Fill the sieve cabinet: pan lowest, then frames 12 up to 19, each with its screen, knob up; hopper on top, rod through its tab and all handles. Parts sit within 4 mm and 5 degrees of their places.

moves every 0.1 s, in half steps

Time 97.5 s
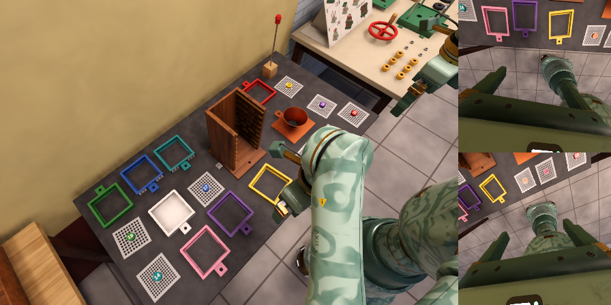C562 R605612340499600500583501556110e668562376 L536629284500600500583500557110e536597215

hold
B501504506
B504514521
R497500497 L497500497 B507526538
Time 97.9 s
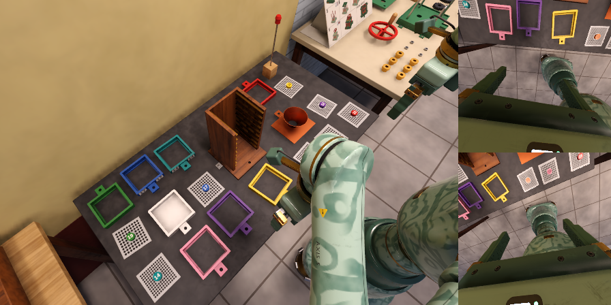C562 R603612339499600500581501559110e663562376 L535628281499600500581501559110e535597212

B509534549
B509534550
B507527540
B504515522
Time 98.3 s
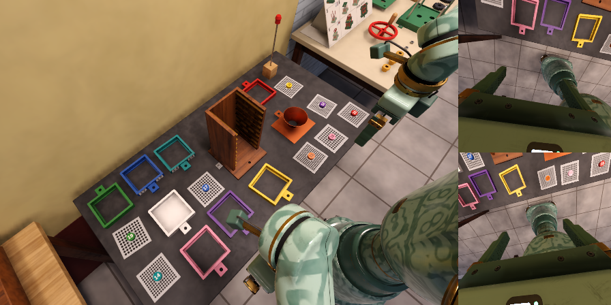C562 R579612323500600500572500569110e636563370 L520629257500600500572499569110e532597190

hold
hold
hold
hold
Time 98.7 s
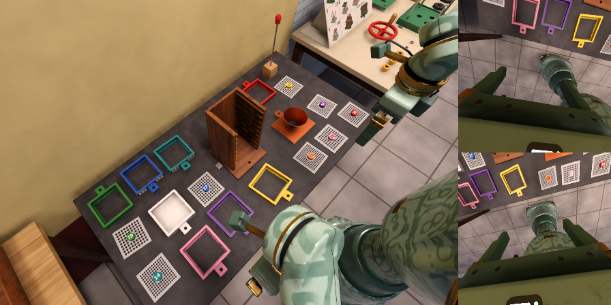C562 R579612323499600500572501570110e634562369 L520628256500600500572500570110e532597188

hold
hold
hold
R501502501 L501500501
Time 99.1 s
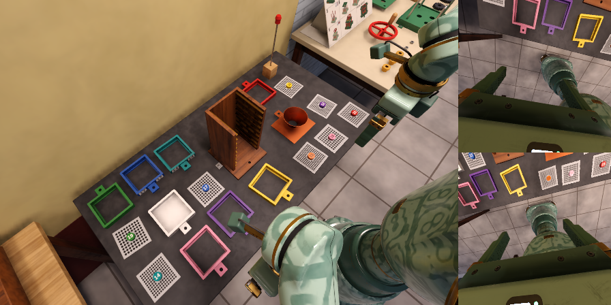C562 R579612323499600500572501570110e634563369 L520629256500600500572500570110e532597188

R500512500e500508500 L500512500e497516503
R500526500e499520501 L500528500e496536504
R499542501e496534504 L499542501e494554505
R499550501e494542508 L500552503499500499500e493558504
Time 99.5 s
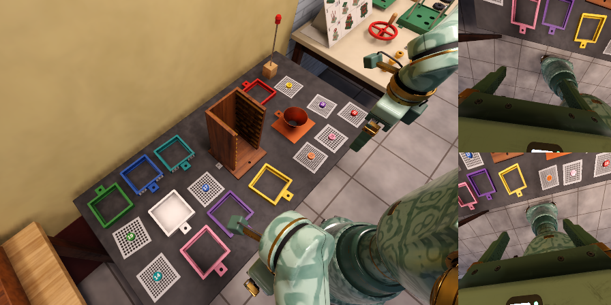C562 R579619323499600500572500570110e634567370 L520636256500600500572500570110e531603188

R500558500499500499500e491548511 L500560500e496560501
R500552500e491546511 L500552500e497556500
R500548500e491544511 L500546500e497552500
R503540500e493540510 L503540500e497548500
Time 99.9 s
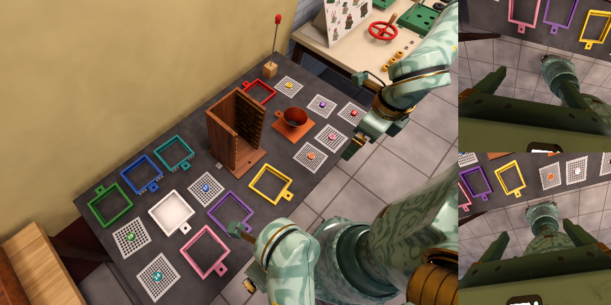C562 R578630323500600499572500570110e632577372 L520646256500600499571500570110e530615189

R503538500e494536508 L503538500e499546501
R503534497e494534505 L501534499e499544501
R503524497501500501500e496528504 L503524497501500501500e499540501
R503508497 Le499522501
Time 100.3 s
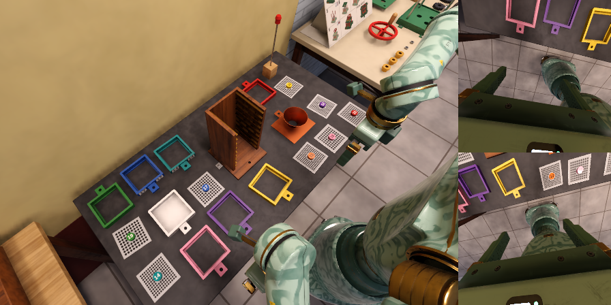C562 R579637323500600500572500570110e631584373 L520653256500600500572500570110e530625189

Le499506501
Le501498501
Le500498500
Le500500500
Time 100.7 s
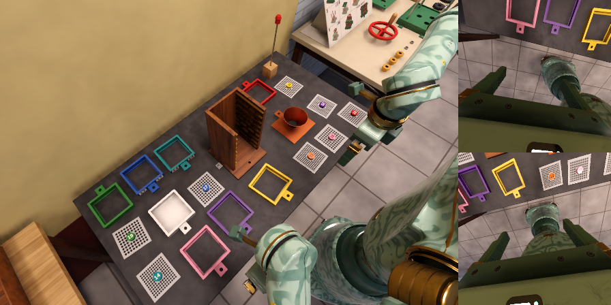C562 R579637323499600500572501570110e631584373 L520653256499600500572500570110e530625189

R500500500
hold
hold
Re484532512
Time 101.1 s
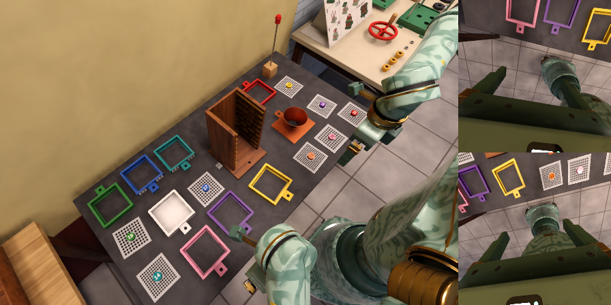C562 R579637323499600500572501570110e631584373 L520653256500600500572500570110e530626189

Re474558522
Re468566519
Re469562510
Re469560507
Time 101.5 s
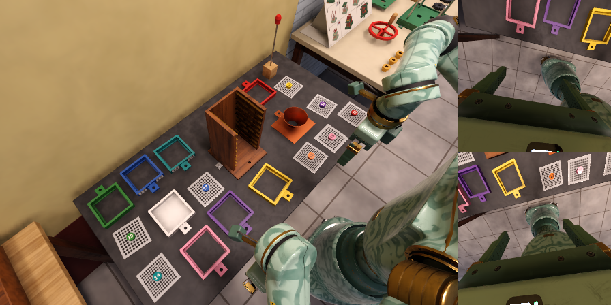C562 R579637323499600500572501570110e625597377 L520653256500600500572500570110e530625189

Re470560500
Re479542498 L500498500
hold
hold
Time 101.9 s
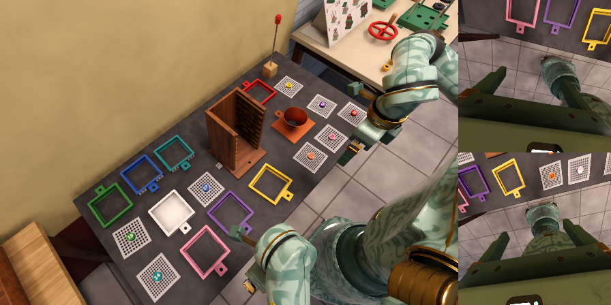C562 R579637323499600500572501570110e621606377 L520653256500600500572500570110e530625189

R501500499
hold
R504500499499500499500 L499502501
R516502499490502490500 L490512510
R528504498482506478500 L475524520500502500500
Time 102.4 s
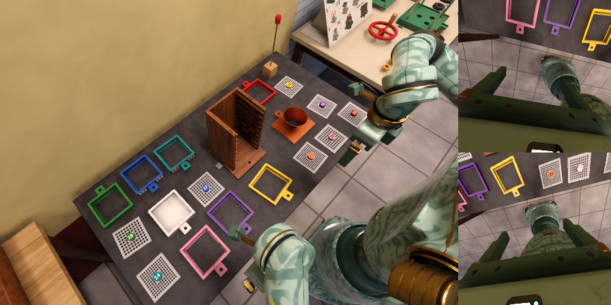C562 R580637322502600497572500569110e621607378 L519654256500600500571500570110e529625190

R544508497470510465500 L456542535501502501500
R560508496460512455500 L442556546503502503500
R567508495455512449500 L436564552505502506500
R567506495454514448500 L433566552508502512460
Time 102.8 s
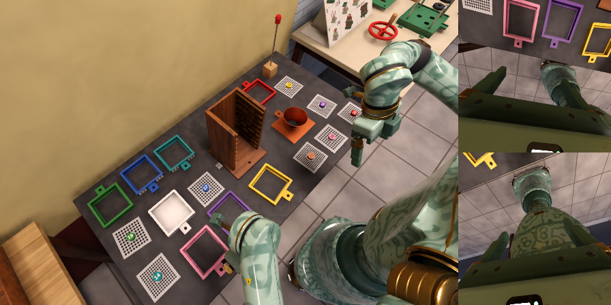C562 R592639322530591470577495564110e623619383 L508665265499600501572500569110e525624195

R562500496454514448500 L430566549512502516460
R559494499455514446500 L431566546514504517460
R551486502454514448500 L429568544519502520480
R541476506454514448500 L428570543522502523500
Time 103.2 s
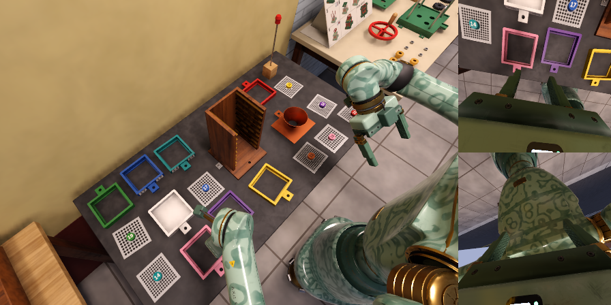C562 R603638322552563443580487559110e628641387 L495678274490599509573502568054e521625201

R532468508454514448500 L428570537523502525500
R527464511452514449500 L427570533525502526500
R516464515454516448500 L427570527527500526500
R506464519455518446500 L428570523530500526500
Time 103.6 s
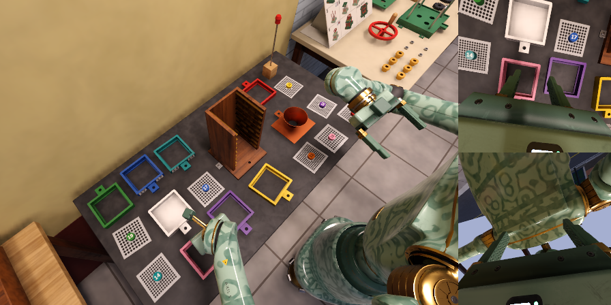C562 R609631324560511421579475556110e636663383 L477695283471592527573503568054e520629203

R496464523458518446500e546580473 L430568519529500525500e494516511
R489466524461516449500e545566475 L436562513528500521500
R491478517476510468500e522554465 L460536507518500513500
Re494544453 L487514501
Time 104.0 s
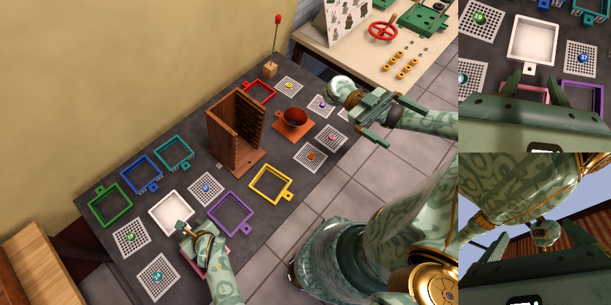C562 R608625329548473417575464555110e644678376 L465707286460582541573501569054e519632206

Re479536448
R496496501496502493460e487532454 L497502500503498503500
R481486515481510471460 L486514502507498504500
R465478524470516451460 L479522504508500506500
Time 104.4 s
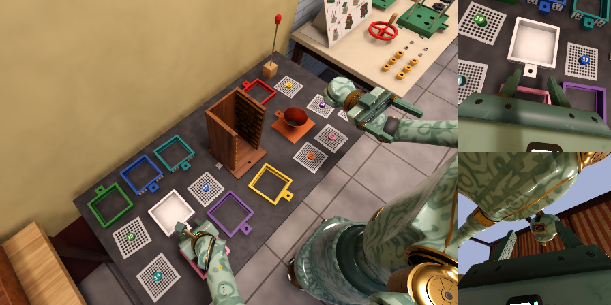C562 R606623330541462417573460555070e642685367 L463709287457579544572500569054e518633206

R454478530467516441484 L487514501507500504500
R445484529468516440500 L497502500
R437492529471514437500
R430498527472512435500 L500498500
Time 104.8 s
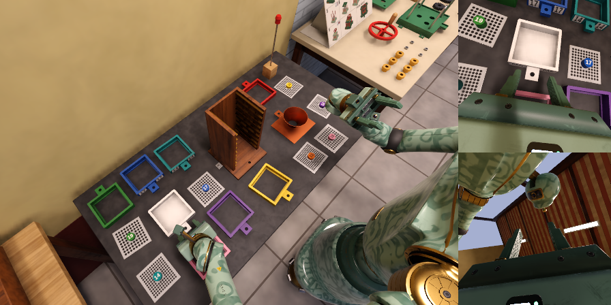C562 R594620337508433427558443558054e650693360 L461711287456577546572500570054e518634207

R424506527474510434500
R421514524474508434500
R419524521474506434500
R419534519474504434500
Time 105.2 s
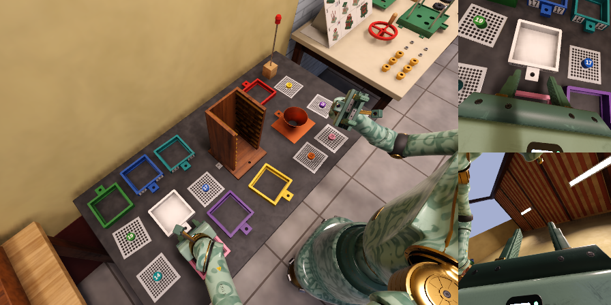C562 R580622342474425440535434567054e657696358 L461711287456577546572500570054e518634207

R420542517471504434500
R420550514471504434500
R423556512471504434500
R426564509470504435500
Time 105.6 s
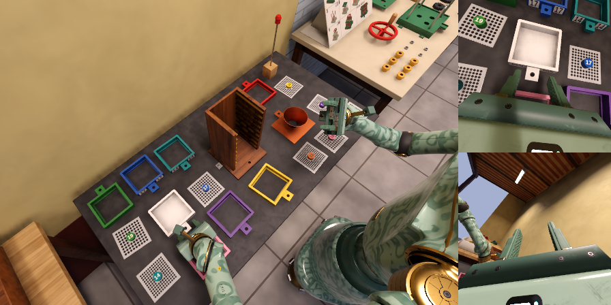C562 R562631346438435456506440580054e662696361 L461711287456577546572500570054e518634207

R431572505470504435500
R436578502470506435500
R445586502468510437500
R452592501468512440500
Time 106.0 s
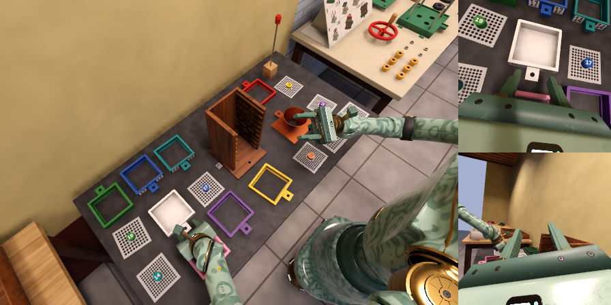C562 R548646347412461472486464592054e664687374 L461711287455577546572500570054e518634207

R459598500468514440500
R468602498467518438500
R478604494469524438500
R486604488471526440500
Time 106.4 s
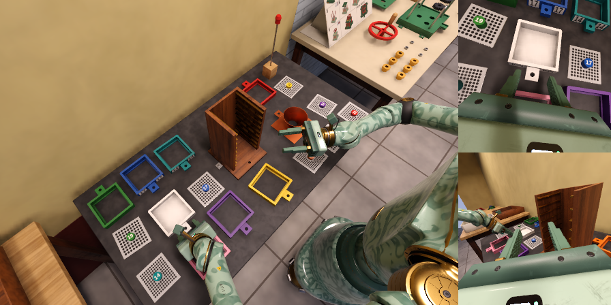C562 R539670347400503491491498600054e658677384 L461711287455577546572500570054e518634207

R496602481472530441500
R506600475474534443500e452522460
R520598465478538444500e452536440
R530594456482542446500e452550416
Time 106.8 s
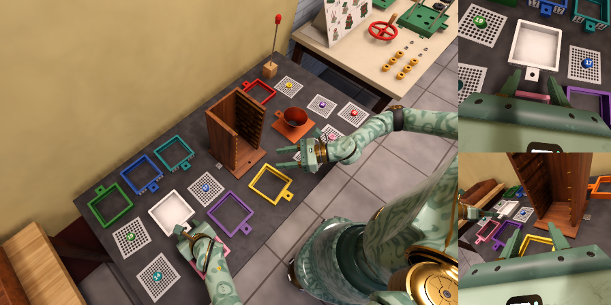C562 R540692341410543510518517597054e649681376 L461711287455577546572500570054e518634207

R540584443488544449500e453558391
R546570429496542452500
R548550419503536459500
R545532419505530468500e473536363
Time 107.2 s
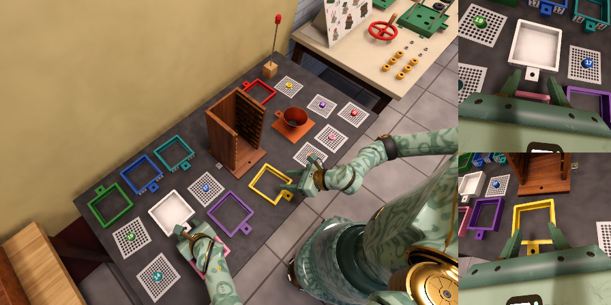C562 R549707327436570530550510586054e640693350 L461711287456577546572500570054e518634207

R535520435505522476500e479518396
R524510456505514485500e487506430
R512504481503508492500
hold
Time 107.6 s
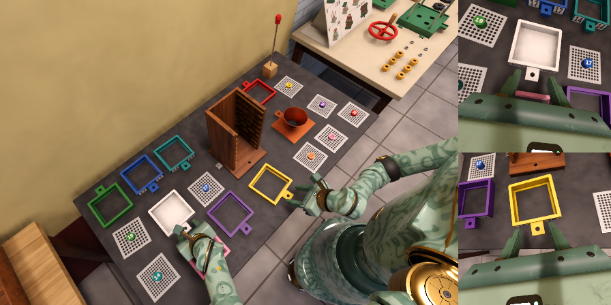C562 R554710317449577539561500579054e637695334 L461711287456577546572500570054e518634207

R500500500
hold
R500502500 L500502500
R497514506 L494512505500498500500
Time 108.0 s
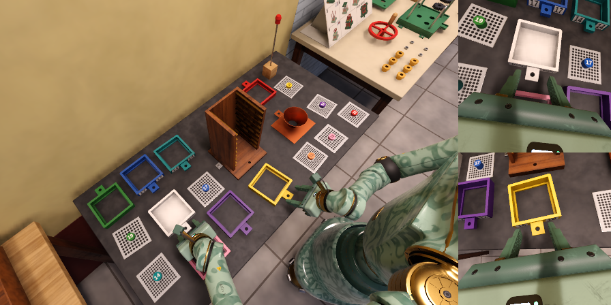C562 R554710317449577539561500579054e637695334 L461711287456577546572500570054e518634207

R494528511 L490526510
R491540514500502500500 L488536511500498500500
R491542511 L490538510500498500500
R496534504e498496518 L496532504
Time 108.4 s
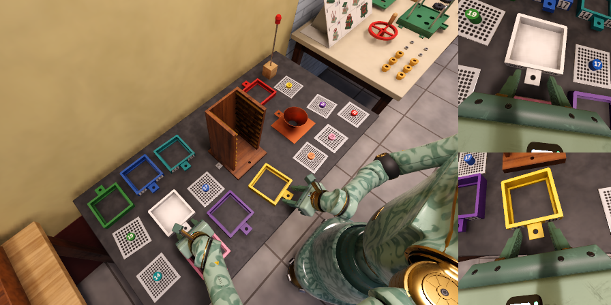C562 R552718319450577540562500579054e637695337 L458718289455577546571500571054e516637213

R500522500 L500522500
R503510500
R500502500
R500500500 L500498500
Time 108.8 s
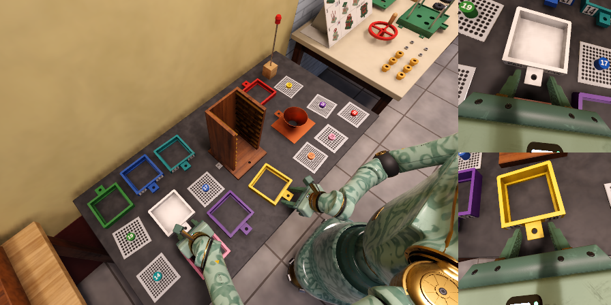C562 R552721319450577540562500579054e637695339 L458721289455577546571500571054e516639214

hold
hold
R501498499501500501462 L501498499500500500462
hold
R500498500500500500500
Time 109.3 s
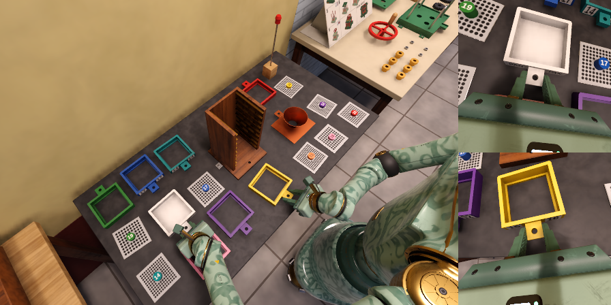C562 R552721319449576540562500579031e637695339 L458721289455577546571500571031e516639214

hold
R501492501 L500492500
R501474501 L500474500
R504454507 L510454502
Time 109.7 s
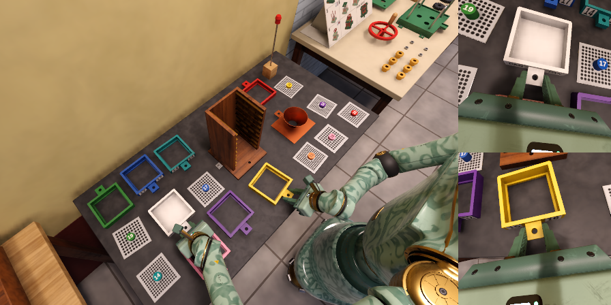C562 R552719320449577540562500579031e637695338 L458719289455577545571500571031e516638213

R517440530501500501500 L537444504500504503500
R531440556503500503500e523506528 L566452504500506506500
R541454579503500503500e538506552 L592470507501508507500
R546468593504498504500e549506567 L604488512501508507500
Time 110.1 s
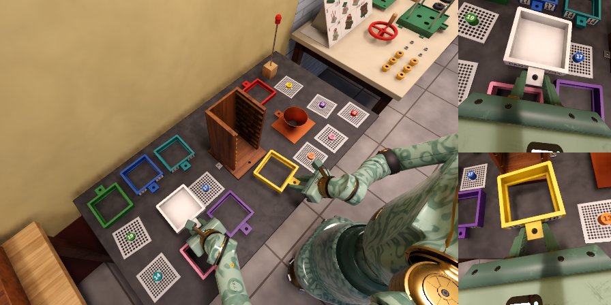C562 R558708330448576540561500579031e642696343 L471710290454576547573502568031e519635205

R551474598504498504500e558502574 L608496516503508509500
R551474598506498503500e561494574 L607496520501506510500
R551474595506500503500e563486573 L605496525501504510500
R552474594e563482570 L605496530503502509500
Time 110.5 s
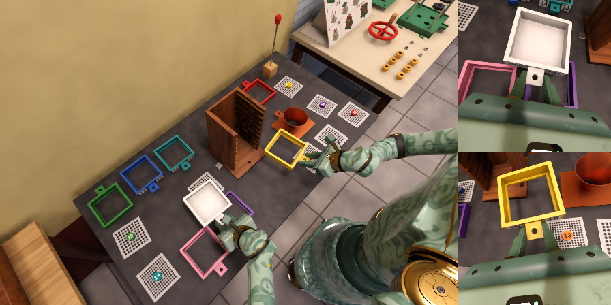C562 R568702351445573541560500580031e655695359 L493709294450572549575508565031e521636203

R554474592499500499500 L602498536503500509500
R551476584496500496500 L599498541503500509500e480536563
R542480562495502494500 L596500547503498509500e476544580
R528486542496504493500 L593500553503496506500e481554594
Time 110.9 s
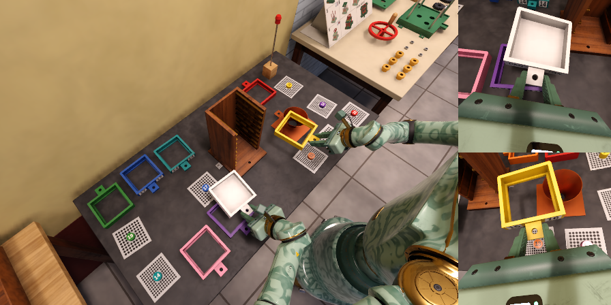C562 R579697368447575539560501580031e666691370 L515709303445567550574512566031e516644215

R513494520 L590506558500494500500e491562604
L584510564499494493500e501560606
R501500499 L576516566499496484500e505548596
L563518561499496476500e507532578
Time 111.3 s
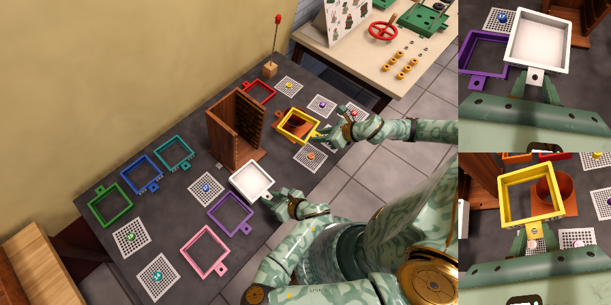C562 R581696370449577539561500579031e667690371 L533711316447570547572508569031e516656237

L542516545499498479500e505516550
L523510528499500484500
L511504512
hold
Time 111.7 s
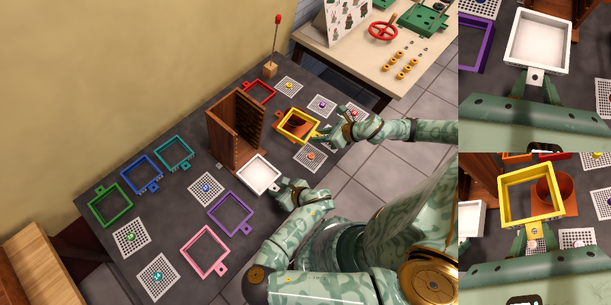C562 R580696370449577539561500579031e667690371 L539714323455577546572500570031e517658244

hold
hold
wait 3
L508514520
L513526540501500501500
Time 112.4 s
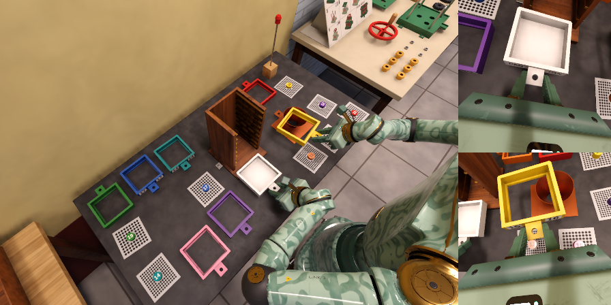C562 R580696370449577539561500579031e667690371 L539715325455577546572500569031e517659246

L507520540
L496506525
L488498514
L487498512
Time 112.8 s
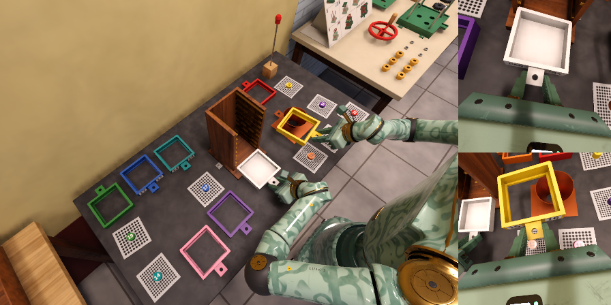C562 R580696370449577539561500579031e667690371 L539718331455576546572500570031e519661251

L487498512
L487498515e497490508
L485498516e495488510
L482498519
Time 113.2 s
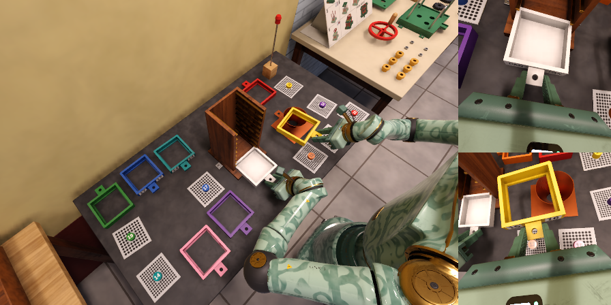C562 R580696370449577539561500579031e667690371 L536718334455576546572500569031e518660253

L477498522
L471498527
L458498542501500501500
L444498558
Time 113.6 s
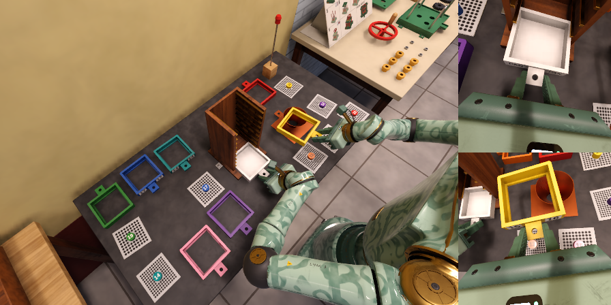C562 R580696370449577539561500579031e667690371 L531718339455577546572500569031e518658256

L439498563e500482535
L439498560500500500510e502482537
L450498549e503488530
L464498534501500501517e505494520
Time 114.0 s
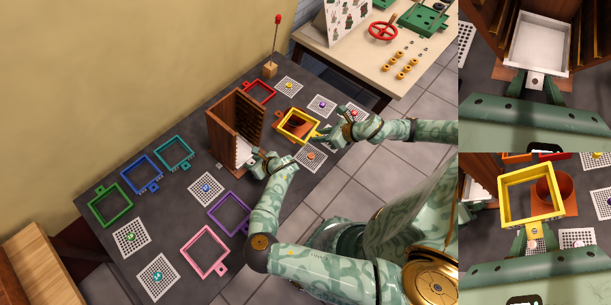C562 R580697370449577539561500579031e667690371 L517718354455577546572500570041e518655263

L481498518
R499500496 L494496505
R491504487 L504488496
R480506470501500501500 L515476481
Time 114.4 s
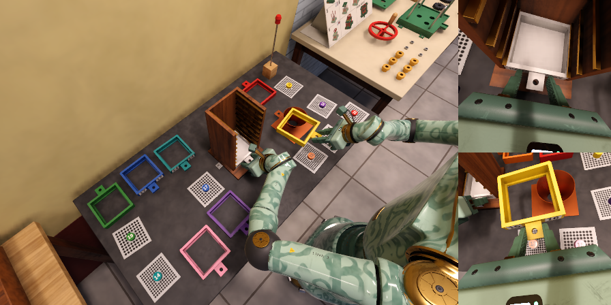C562 R580697370449577539561500579031e666691370 L515718355455577546572500570050e519654264

R469508444 L524466453
R460514425503500500500 L526462429500500500504
R455518416e441518446 L513476411e478482427
R455522414e444512446 L498492401500498500500e482484413
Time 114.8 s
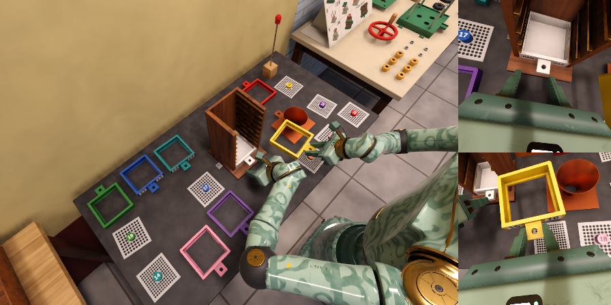C562 R572700355449576540561499579031e656695360 L520711341455576547572500569054e515652252

R456524415500500500500e449508446 L491500396e489486403
R458526414e452504446 L489500395e495484401
R456526415e454500450 L489500395499498499500
R455528416497498500500e453496453 L489502395
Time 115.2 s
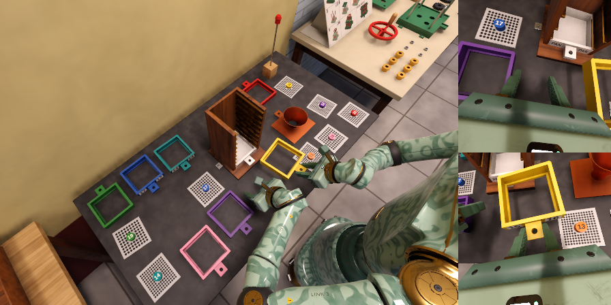C562 R562706337450576541561498579031e645696348 L517710320455576546571500570054e514648231

R456528418e456492456 L489502398
R460526422499498501500e460490460 L489500398
R469520441 L491500399
R479514460 L490500405500498500500
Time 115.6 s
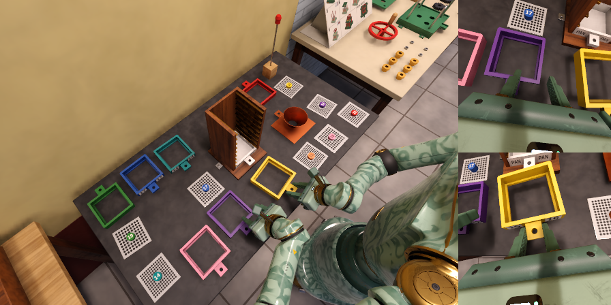C562 R553712321450577540561499579031e636694339 L515711298455576546571499571054e518642209

R489506480497500503500 L491498426
L495498450
R501500501 L498500474
hold
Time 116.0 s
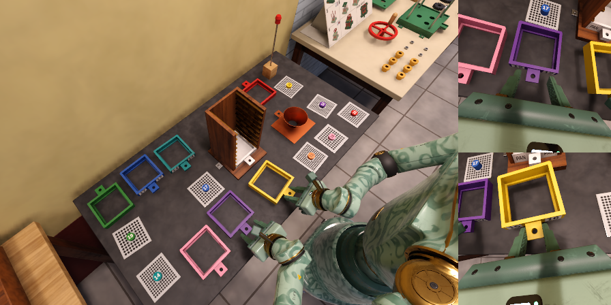C562 R552713319449577539561501579031e635694338 L514711286454576546570499571054e524637198

hold
hold
R503518500
R503538500
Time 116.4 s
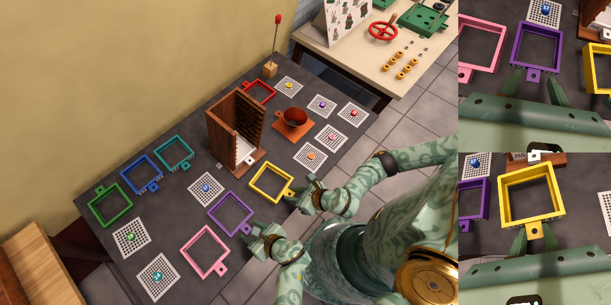C562 R552714319449577539561500579031e636694339 L514711286454576546570499571054e524637198

R503540500
R501530501e502498511
R503516500e500496508
R503506500499500499519
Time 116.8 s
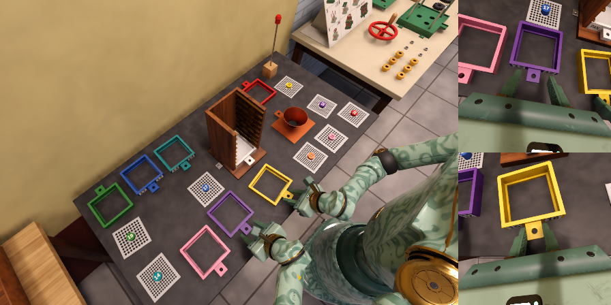C562 R552721319449577539561500579031e637694341 L514711286454576546570499571054e524637198

hold
R500498500
hold
R500494500
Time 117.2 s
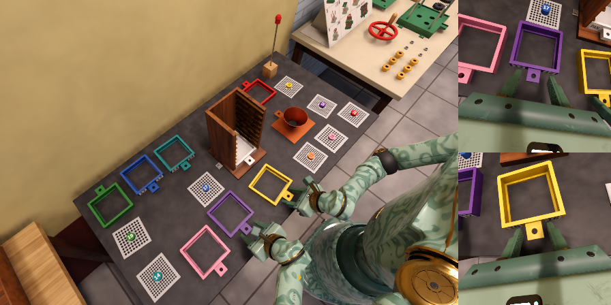C562 R552721319449577539561500579050e636694341 L514711286454576546570499571054e524637198

R500478500
R503458503500498500500
R512446524501488499500
R524444549500478497500e519498556
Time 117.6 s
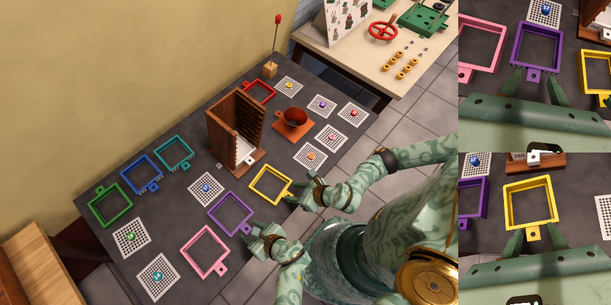C562 R554712322448577535556500583050e637694341 L514711286454576546570499571054e524637198

R532458572499470496500e535490590
R535474585499466496500e549480611
R538480590500464494500e561468618
R539482592500462494497e568458614
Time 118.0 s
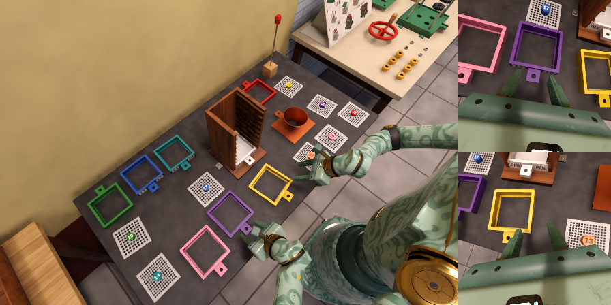C562 R561706340443579521533499594050e647690363 L514711286454576546570499571054e524637198

R539482595499462496500e574450606
R539482598499462496500
R538482599500464494500
R536484597500464494500
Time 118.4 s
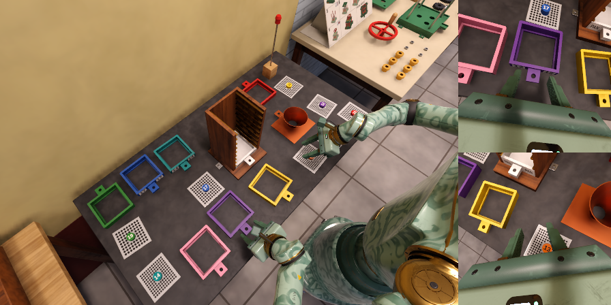C562 R569703358442581507509498600047e663679383 L514711286454576546570499571054e524637198

R538486596499464496500
R539488598499464496500
R541490599500464497500
R542494598500462497500
